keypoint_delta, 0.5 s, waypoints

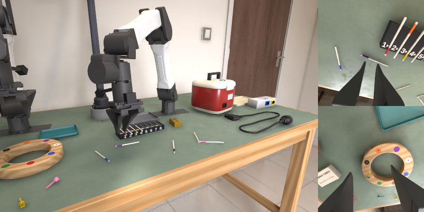R -399 159 479, -3 100 -3, 93 4 38, 75. L -120 225 538, 9 99 -13, 79 1 62, 22. Camera 276, 0 27 96, 100 0 0

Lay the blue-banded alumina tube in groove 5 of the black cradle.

R500500500500500499500500499 L466511419490501516496501510
